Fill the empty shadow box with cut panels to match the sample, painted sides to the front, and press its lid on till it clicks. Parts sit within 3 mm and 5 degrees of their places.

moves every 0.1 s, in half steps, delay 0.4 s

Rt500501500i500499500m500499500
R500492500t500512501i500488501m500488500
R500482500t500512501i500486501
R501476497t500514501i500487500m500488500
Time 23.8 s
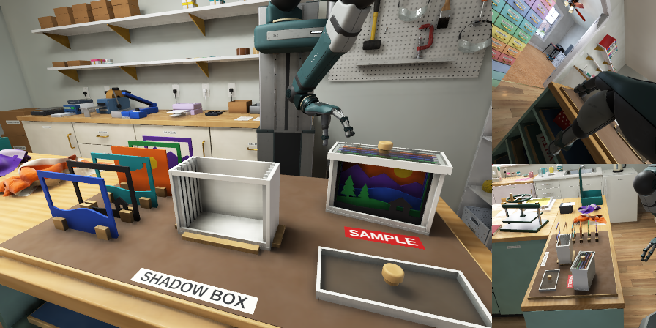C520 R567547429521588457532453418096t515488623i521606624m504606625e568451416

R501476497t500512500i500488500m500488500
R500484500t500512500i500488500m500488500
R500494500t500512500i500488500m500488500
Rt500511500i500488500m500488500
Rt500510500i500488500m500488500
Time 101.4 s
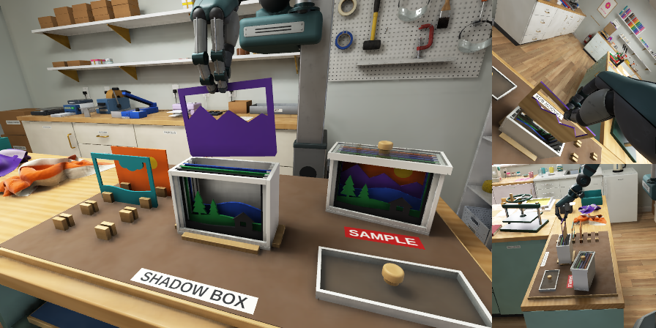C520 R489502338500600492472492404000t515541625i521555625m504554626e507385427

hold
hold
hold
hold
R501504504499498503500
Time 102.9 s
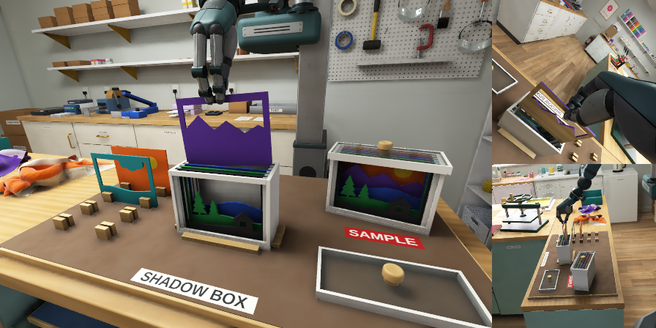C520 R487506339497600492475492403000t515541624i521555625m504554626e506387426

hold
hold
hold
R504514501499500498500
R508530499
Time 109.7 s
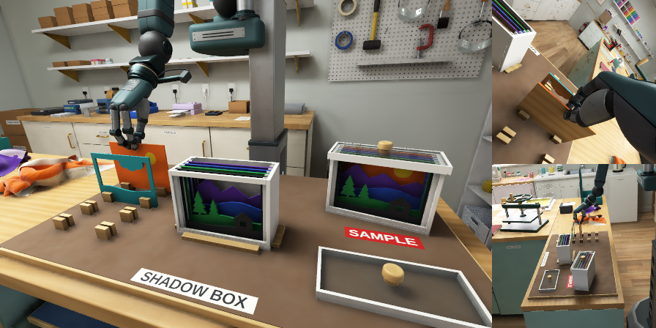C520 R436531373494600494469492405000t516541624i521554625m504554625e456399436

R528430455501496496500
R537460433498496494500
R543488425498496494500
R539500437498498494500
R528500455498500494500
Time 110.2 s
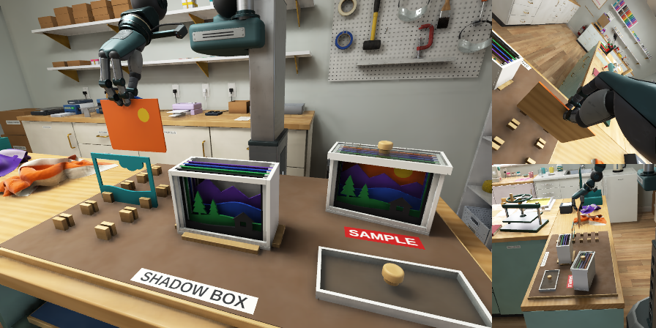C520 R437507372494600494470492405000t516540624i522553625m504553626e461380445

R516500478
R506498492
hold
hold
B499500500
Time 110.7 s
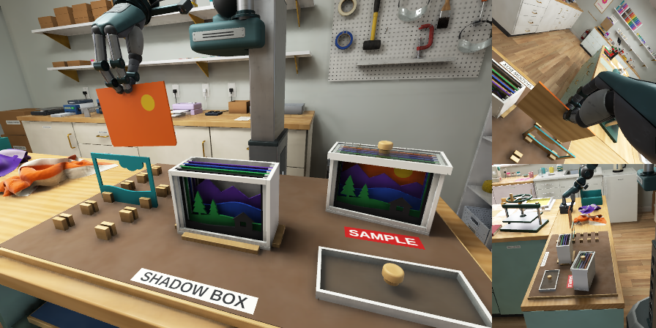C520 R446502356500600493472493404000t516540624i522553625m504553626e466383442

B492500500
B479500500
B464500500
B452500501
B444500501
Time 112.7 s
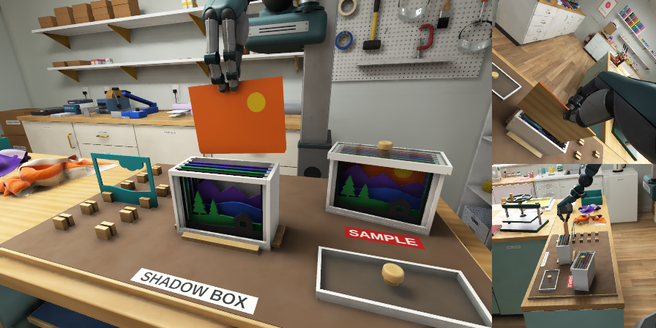C520 R492502340500600492472493404000t516540624i522553625m504553626e511383427

R493502504501500502500
R484504509499498504500
R484508509499498504500
R487510506499498504500
R492514502
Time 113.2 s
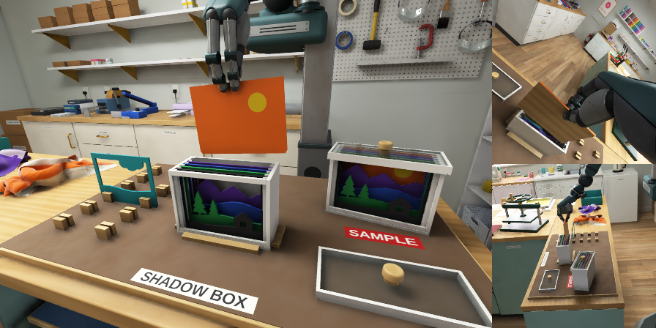C520 R493502340500600492472493404000t516540624i522553625m504553626e511383427

R496516501
R494510502
R493504504501500502500
R495506504
R499510503
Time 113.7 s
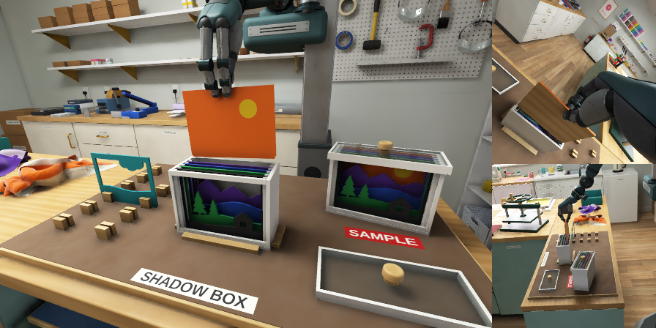C520 R489504342497600492474492404000t516540624i522553625m504553626e510385427

R502512499
R504512499
R504508499500500500500
hold
hold
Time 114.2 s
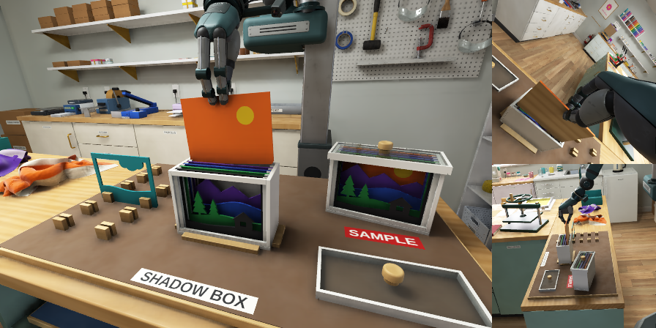C520 R488507342496600492474492404000t516540624i522553625m504553626e509386426

hold
R504514499
R508530498499500498500
R506548498
R502560499
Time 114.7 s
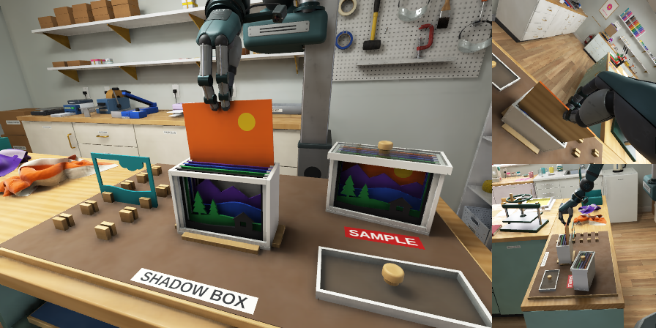C520 R489509342496600493474492404000t516540624i522553625m504553626e509388425

R501564502
R500560500
R501546502
R501528502
R500512500
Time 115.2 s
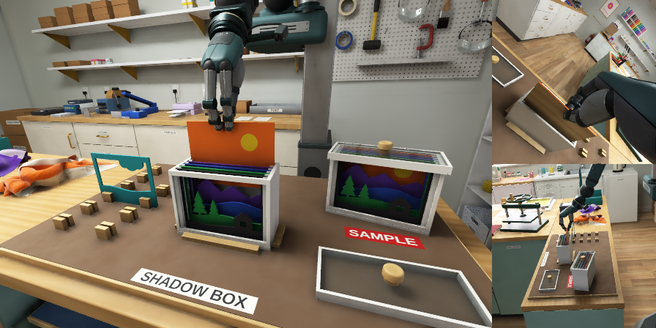C520 R490516341497600493474492404000t516540624i522553625m504553625e508395421

hold
hold
hold
R501500502t500506498i499497499m500497499
R501502502t500501500i500499500m500499500
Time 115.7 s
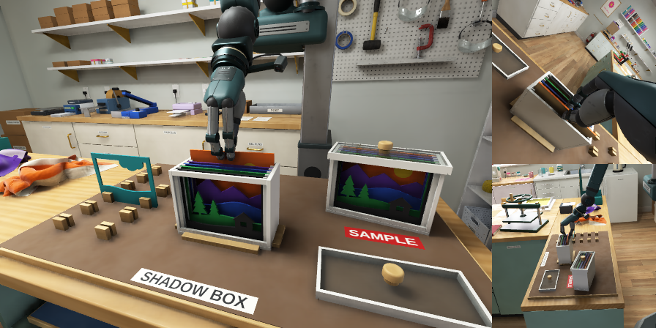C520 R489529341497600492474492404000t516540624i522553625m504553625e507403418

Rt500498500i500502500m500502500
Rt500496500i500504500m500504500
R500496500t500490499i500510499m500507498
R500490500t500479500i500516500m500518500
R494480496500500500500t499482500i500518500m500515500
R486474488m500514500
R464480472501502502500m500507500
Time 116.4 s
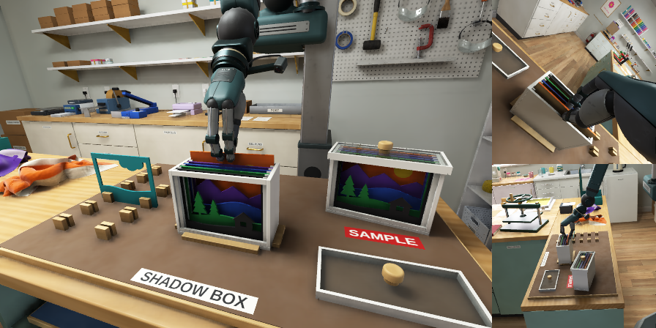C520 R489529341497600492474492404003t516538625i522556625m504555626e507403418

R442492456501504504500t500499500
R433498448503504501500
R434500450503506501500
R445500461i499500500
R460500473501502502500
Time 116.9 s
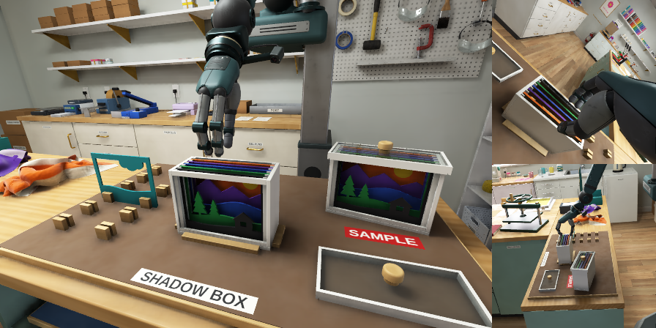C520 R487525339496600492474492404041t515518624i522575625m504574625e506402419

R479498486
hold
R500500500498500501500
hold
R501500502
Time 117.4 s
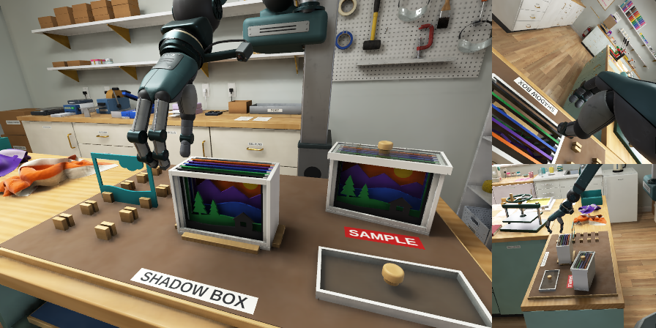C520 R471525327495600495470494405044t515517625i521576625m504576625e500412417

hold
B494500500
B483500500
B471500500
B460500500
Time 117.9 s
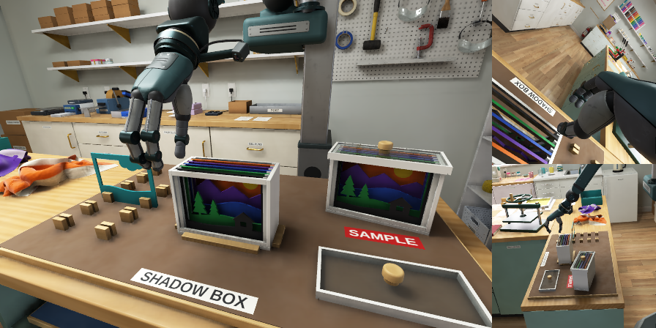C520 R470525326494600495470493405044t515517625i521576625m504576625e500413417

B450500500
B443500500
B438500500
B435500501
B434500500
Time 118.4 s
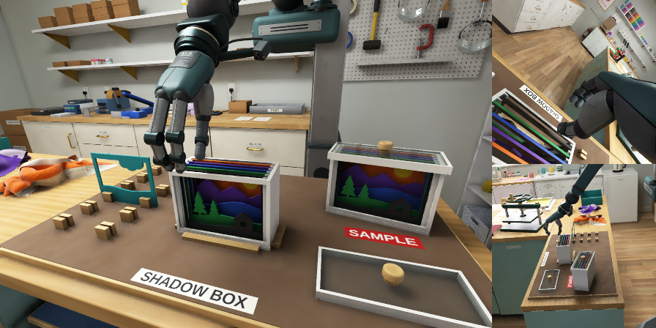C520 R478525323494600494470493405044t515517625i521576625m504576625e511413414

B436500500
B439500500
B446500500
B454500500
B464500500
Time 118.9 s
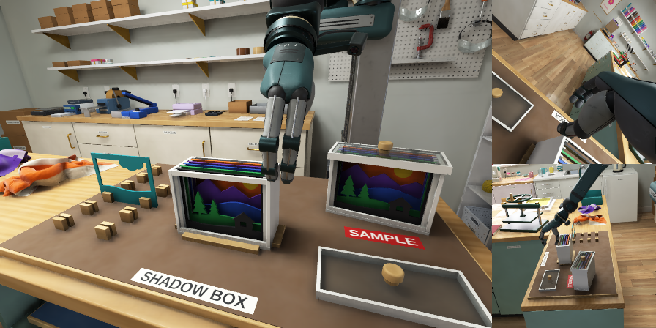C520 R509525314494600494470493405044t515517625i521576625m504576625e542413404

B476500500
B488500500
hold
hold
hold
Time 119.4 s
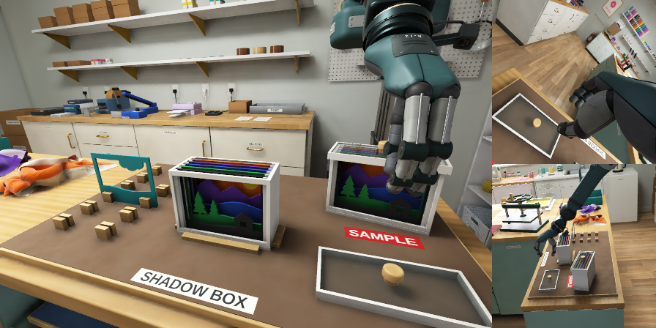C520 R537525305494600494470493405044t515517625i521576625m504576625e568413395

hold
hold
hold
hold
hold
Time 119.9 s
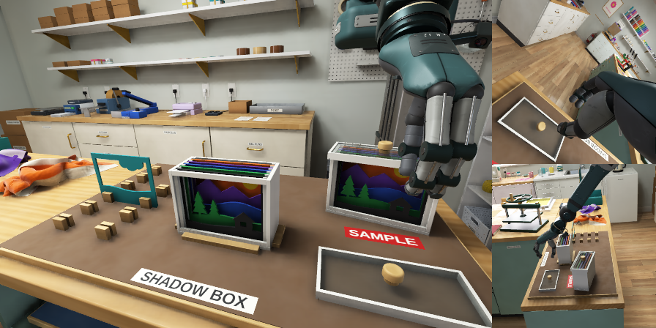C520 R541525303494600494470493405044t515517625i521576625m504576625e571413394

hold
R500524500
R499550498
R499574498
R499584496
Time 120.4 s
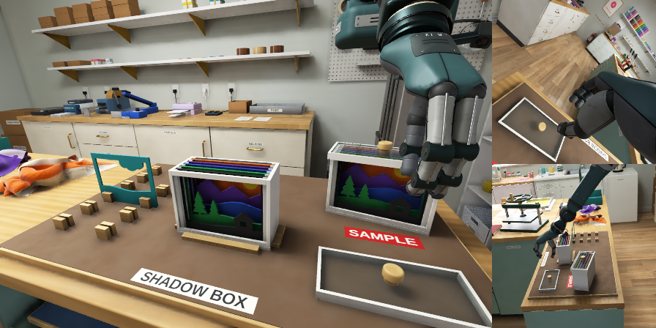C520 R541525303494600494470493405044t515517625i521576625m504576625e571413394

R499580498
R498562501
R498534501
R500510500
hold
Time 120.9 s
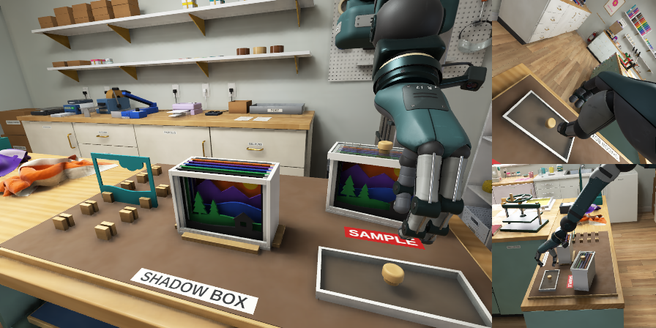C520 R541539303494600495470493405044t515517625i521576625m504576625e571426393

hold
R501518502t500505500i500495500m500495500
R501536502
R500538500t500505500m500495500
R500530500t500505500i500496500m500495500
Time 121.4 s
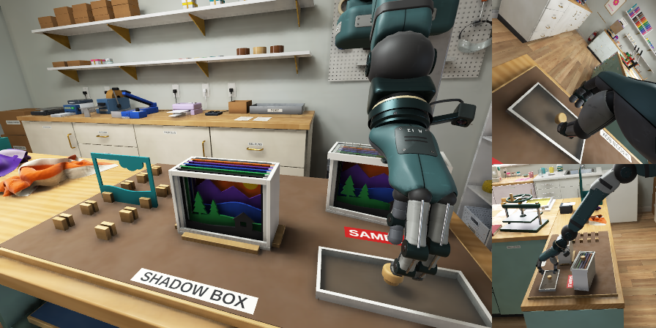C520 R541547302494600495470493405044t515517625i521576625m504576625e571434392

R501518502t500505500i500496500m500495500
Rt500505500i500496500m500495500
R500500500t500505500i500496500m500495500
Rt500505500i500496500m500495500
Rt500505500i500496500m500495500
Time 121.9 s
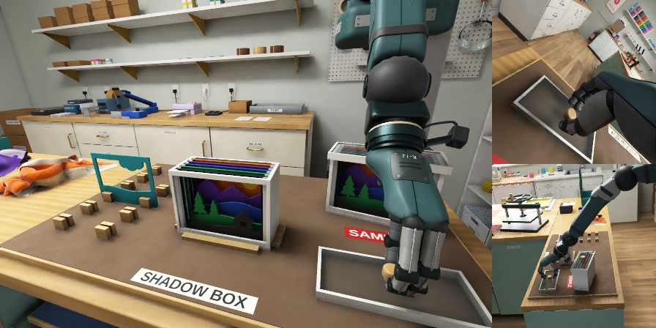C520 R541555303494600495470493405030t515524625i521570625m504569625e571442393

Rt500505500i500496500m500495500
Ri500496500m500500499
Rt500500499i500496500m500500499
Ri500495500
Rt500503499i501500500
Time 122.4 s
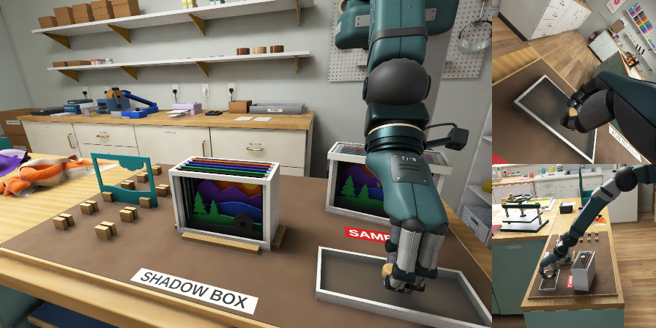C520 R541555303494600495470493405019t515530625i521564625m504562626e571443393

Rt500508498i500499499m500498499
R500496500t501511498i500497499
R500484500m500497499
R500464500i500495499
R501440502t500507498
R499422504503498501500i499495498m501496499
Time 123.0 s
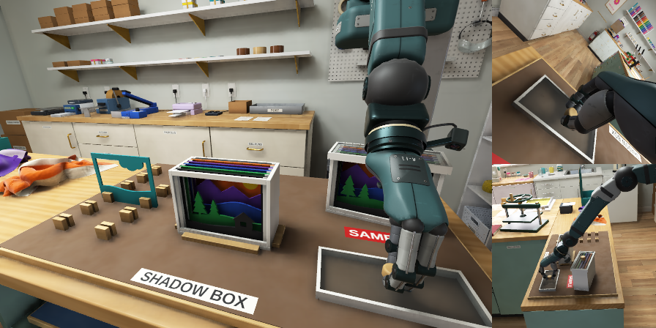C520 R541555303494600494470493405015t515531624i521560625m504562625e571443393

R500410513508496499500t500508498
R502406525511496501500t500509497i499495498m500495498
R505416542511496501500t500510497i500494498m500495498
R505432555511496501500
R504454553507496502500
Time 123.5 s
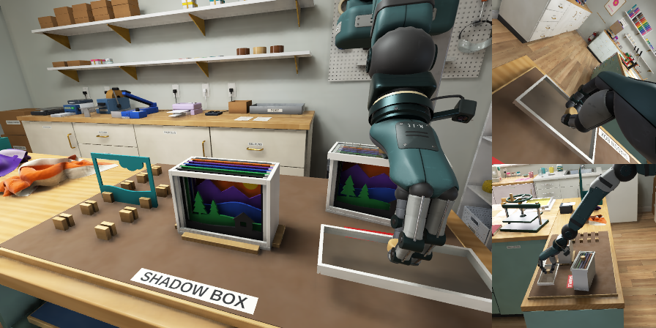C520 R541544303494600495470493405014t516533624i521560625m504563625e571430392

R503474543504498501500
R502488525
R501496508502500499500
hold
hold
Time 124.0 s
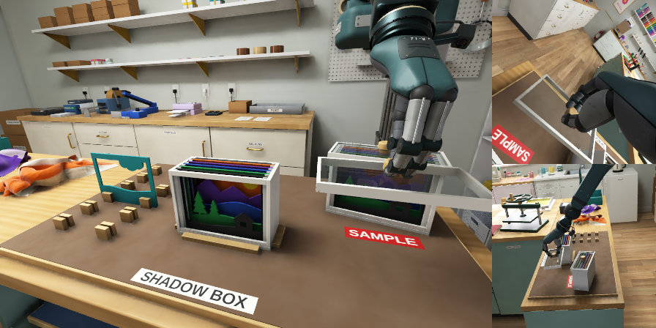C520 R542524314492600502474500403013t516533624i521560625m504562625e571406396

B501500500
B508500500
B520500500
B534500500
B547500500
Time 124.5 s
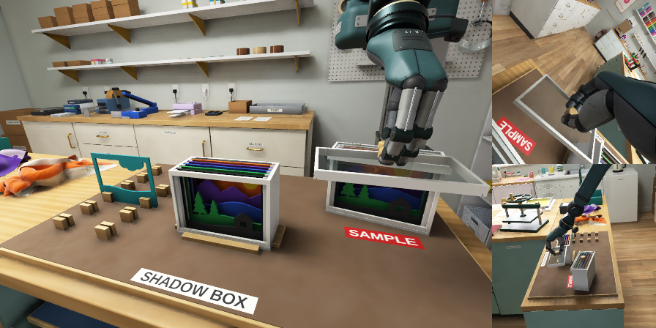C520 R542523317492600503474501403013t516533624i521560625m504562625e571403398

B555500499
B560500499
B560500500
B557500500
B549500500
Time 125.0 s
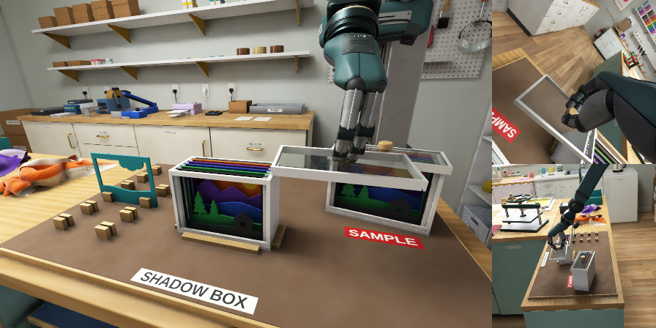C520 R526523322492600504474501403013t516533624i521560625m504562625e558403402

B539500500
B526500500
B512500500
hold
hold
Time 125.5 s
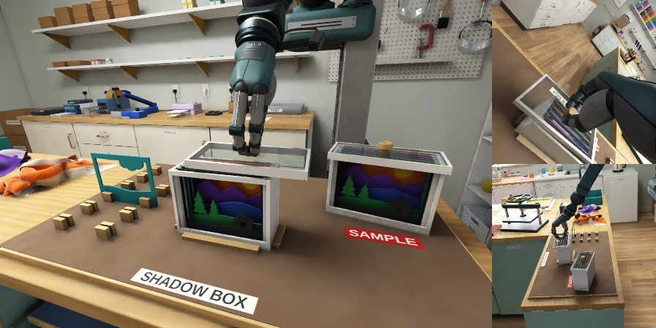C520 R497523331493600503474501403013t516533624i521560625m504562625e529403411

hold
hold
R489502506500502500500
R485504507
R483506507500502500500
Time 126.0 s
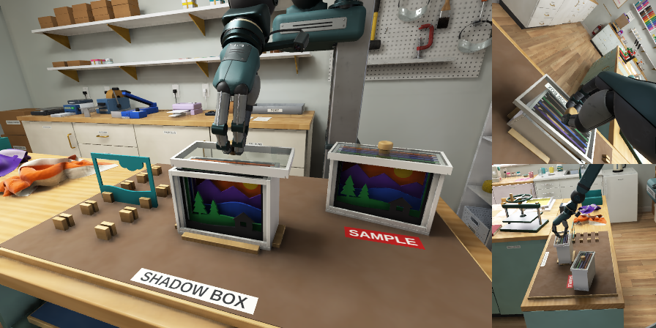C520 R494523332492600504474501403013t516533624i521560625m504562625e523403413

R483506507500502500500
R487510506500502500500
R495512504
R497510505
R497506509
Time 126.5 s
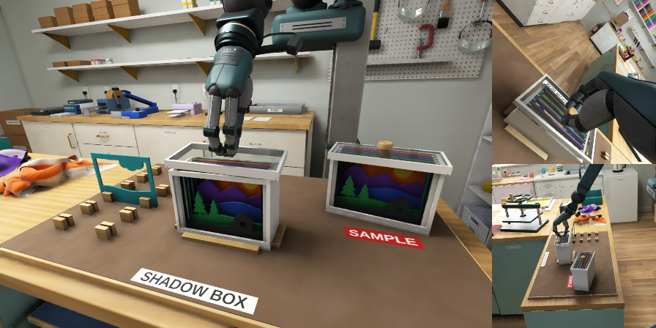C520 R491524333492600504473501404013t516533624i521560625m504562625e521404413

R497504511495500504500
R501504508491500505500
R501504504491500505500
R503504501493500504500
R503504501494500502500m501494497
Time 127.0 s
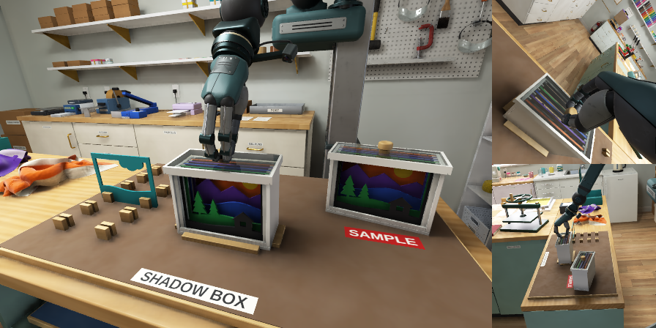C520 R489527335492600503472501404013t516533624i521560625m504562625e520405413

hold
hold
hold
hold
R500498500
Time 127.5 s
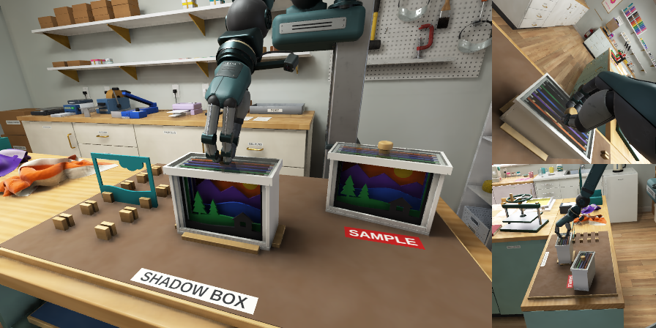C520 R490528336489599497472493404013t516533624i521559625m504562625e520405413

hold
R500502500
R500508500
R501512502
R501516502
R501522502t501509498
R501526502t500511497m500497499
R501532502
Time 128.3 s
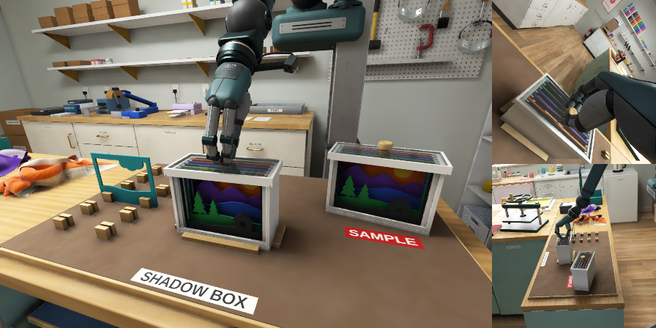C520 R490528335489599497472494404013t516533624i521559625m505562625e520406413

R498536501
R498538501
hold
hold
hold
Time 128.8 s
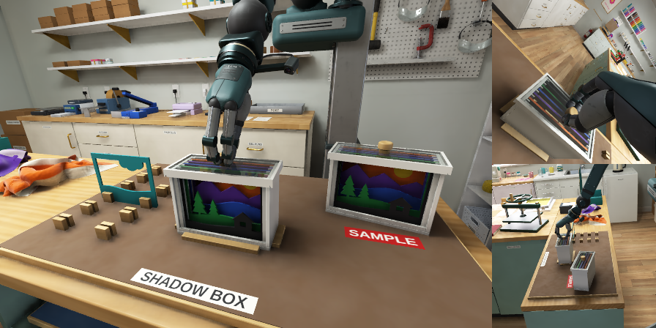C520 R490529336489599496472493404013t515534624i521560625m504563625e520407413

R497520497t500505499i500497499m500498499
R500532500t500499500i500499500m500499500
Rt500498500i500502500m500502500
R499530504t500497500i500505500m500505500
R498524501t500488501i500513500m500510500
R498516501t500481502i500518500m500513500
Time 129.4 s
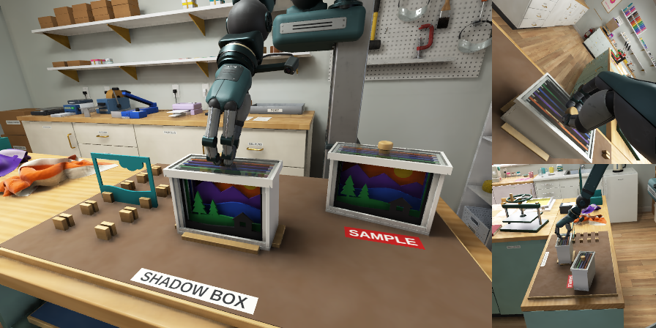C520 R490529335489599497472494404013t515533624i521560625m504563625e520407413

R501500502t501478502i499517500m500509500
R502478506t501477502i499507500m500503500
R502446506t500481501i500499500
R502422508t500498500
R509424527t500507500
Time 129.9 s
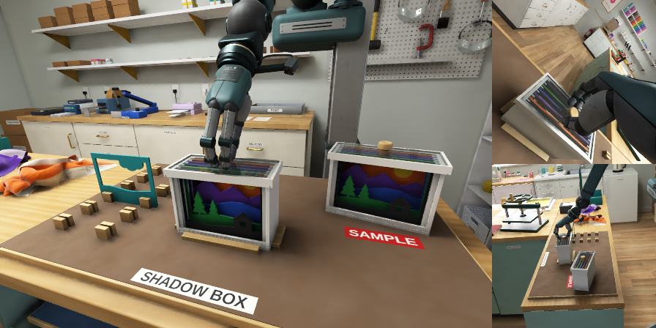C520 R490529335489599497472494404027t515531622i521572625m504573625e520407413

R514438544i500499500
R515458546
R512474538t499503500
R507488521
hold
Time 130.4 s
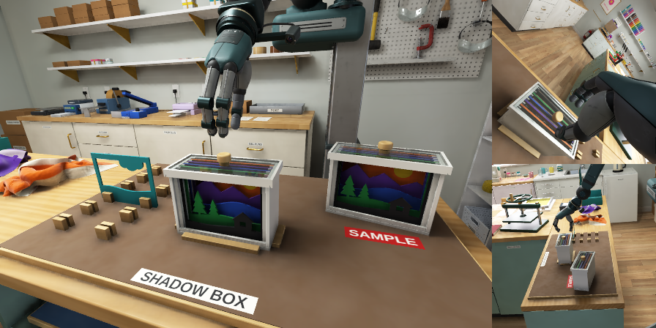C520 R491515338489599496472493404050t516512624i521577625m504576625e522394417

hold
hold
hold
hold
hold
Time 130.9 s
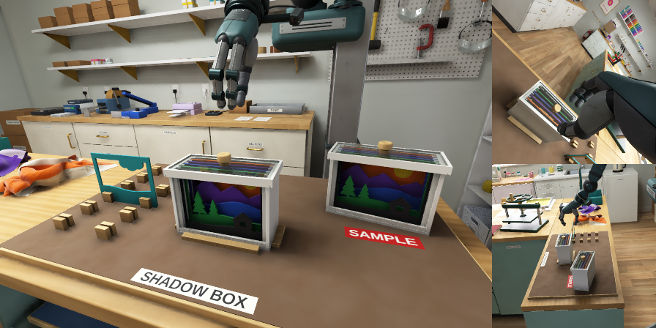C520 R493508346489599496472493404044t515517624i521577625m504576625e524385422

hold
hold
hold
hold
hold
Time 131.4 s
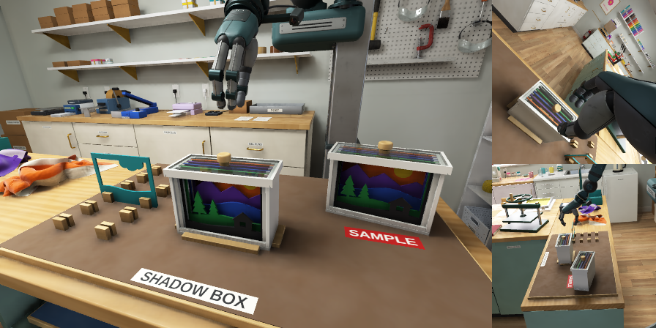C520 R493509346489599497472494404044t515517624i521577625m504576625e524385422

hold
hold
hold
hold
hold
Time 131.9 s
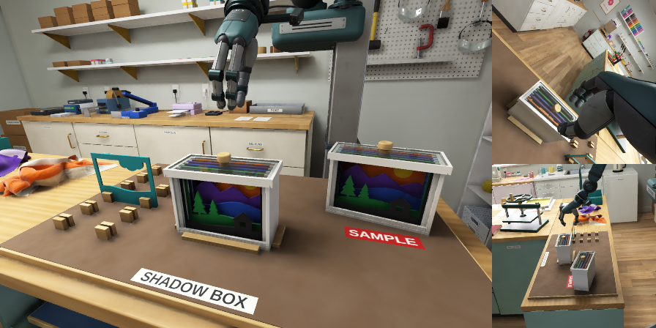C520 R493509346489599497472494404044t515517624i521577625m504576625e524385422

done
